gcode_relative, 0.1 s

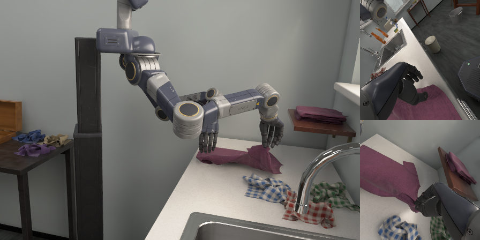R 550 -320 1054, 0 0 -100, 72 70 0, 0, tips 15 43 124, 22 51 126, 7 50 126, -13 47 122, -28 49 109. L 367 -135 978, 0 0 -100, 47 88 0, 37, tips 15 -21 125, 21 -73 125, 3 -73 125, -13 -73 121, -28 -76 109. Base. Camera -73 -1368 1442, 25 93 -25, 97 -24 5

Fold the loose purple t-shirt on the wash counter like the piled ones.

T2 G91 G1 X-0.7 Y-0.8 Z0.0 A0.0 B0.0 C1.5 S37.9
